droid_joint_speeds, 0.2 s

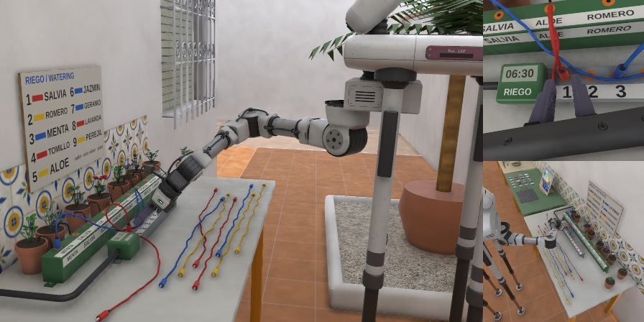R joints 28 92 -105 110 42 -60 80, 802 256 81, 65 24 -72, 34 -94 0, 22. Torso joints 653. Base. Camera 89 1435 592, 31 -92 -23, -95 -32 2

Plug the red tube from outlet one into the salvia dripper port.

[-0.01, 0.29, 0.25, 0.08, 0.76, -0.25, -0.20, 0.76, -0.017, 0.000, 0.000, 0.00]
